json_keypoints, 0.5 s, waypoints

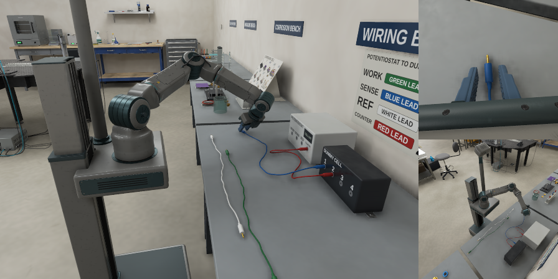R 572 262 875, -18 62 -76, 96 28 0, 30. Base. Camera 140 -969 1375, 19 90 -40, 98 -21 -1
{"arm": {"points": [594.2, 187.8, 966.4, 548.2, 255.3, 875.0, 596.1, 269.2, 874.8]}, "base": [0.0, 0.0, 0.000]}

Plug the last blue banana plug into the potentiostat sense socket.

{"arm": {"points": [593.6, 190.7, 957.0, 562.1, 262.4, 865.5, 581.3, 268.0, 865.5]}, "base": [0.2, 0.0, 0.000]}
